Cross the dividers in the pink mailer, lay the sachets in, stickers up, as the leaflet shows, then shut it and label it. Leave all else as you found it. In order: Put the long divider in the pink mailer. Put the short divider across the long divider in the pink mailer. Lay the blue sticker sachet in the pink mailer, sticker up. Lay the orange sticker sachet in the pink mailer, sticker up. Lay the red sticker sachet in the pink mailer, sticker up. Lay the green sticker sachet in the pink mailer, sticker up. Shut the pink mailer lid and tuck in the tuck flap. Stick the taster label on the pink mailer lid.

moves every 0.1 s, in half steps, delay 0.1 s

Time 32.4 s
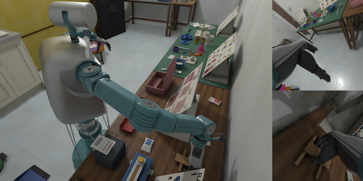C540 R561683334510598518455520413039t515520625i521573626m504573626e503600339 L421654575500600500413500450096t515512623i521394624m504394625e335626541

R500496500t500499500m500499500
Rt501513496i500489497m500494498
R502498500t500502500i500497500m500497500
R502498500t501509498i500494499m500497499
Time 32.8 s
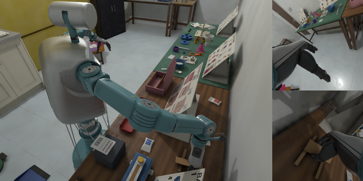C540 R561683334509598518455520413023t515528624i521565625m504566625e503599339 L421654575500600500413500450096t515512623i521394624m504394625e335626541

R500498500t501516495i499491497m500495498
R500498500t502519493i499488495m500493497
R500498500t500509497i500495498m500496499
Rt500499501i500499500m500500501
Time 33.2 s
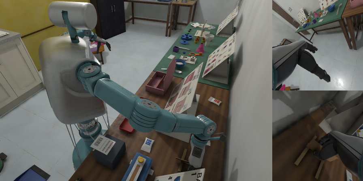C540 R561682334510598518455520413000t516542620i520556623m504560623e503599339 L421654575500600500413500450096t515512623i521394624m504394625e335626541

Rt500496502i500501501m500501501
Rt500495502i500501501m500501501
Rm500500501
R500496502t500504499i500496499m500498500
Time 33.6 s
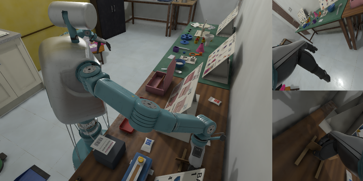C540 R561682334510598518455520413004t516539622i520557624m504560624e503599339 L421654575500600500413500450096t515512623i521394624m504394625e335626541

R501488502505498497500t501515495i500490497m500494498
R501482502509498496500t499497501i500503501m500501500
R501480502509500496500t500504499i500498499m500498499
R502482507509500496500t501512495i499492496m500496498
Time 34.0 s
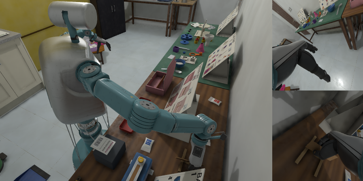C540 R561680335511597521456524413000t516541622i521555624m504558624e501599337 L422654575500600500413500450096t515512623i521394624m504394625e335626541

R503484505509500496500t502516494i500490496m500494498
R503488505507500496500t502513495
R501490504507500498500
R501492504505500497500t501510496i499492497
